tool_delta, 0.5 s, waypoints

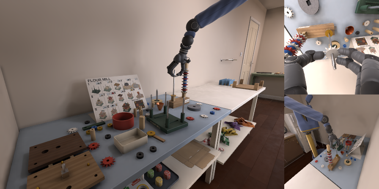R 254 116 1023, -25 94 21, -86 -12 -50, 34, tips 0 -31 159, 15 27 160, -15 24 159. Base. Camera 376, 0 25 97, 100 1 0

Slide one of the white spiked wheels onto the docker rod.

R533488597500501500485t500503499i500495499m500500500
